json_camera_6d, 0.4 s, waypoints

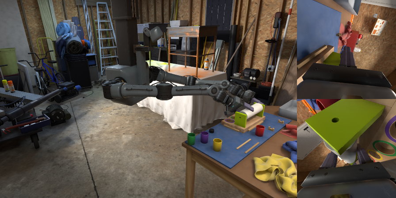R 618 80 1180, 88 48 6, -35 55 76, 59. L 765 37 1286, 55 50 -67, 11 -84 -53, 0. Base. Camera 613, -4 -94 -35
{"right": {"position": [0.618, 0.080, 1.180], "rotation": [-0.330, 0.687, -0.647, -0.353, 0.546, 0.760], "gripper": 0.059}, "left": {"position": [0.765, 0.037, 1.286], "rotation": [0.829, -0.213, 0.516, 0.114, -0.840, -0.530], "gripper": 0.000}, "base": [0.000, 0.000, 0.000]}

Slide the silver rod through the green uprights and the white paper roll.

{"right": {"position": [0.617, 0.080, 1.179], "rotation": [-0.328, 0.689, -0.647, -0.350, 0.547, 0.760], "gripper": 0.049}, "left": {"position": [0.753, 0.043, 1.277], "rotation": [0.837, -0.205, 0.507, 0.115, -0.840, -0.529], "gripper": 0.000}, "base": [0.000, 0.000, 0.000]}
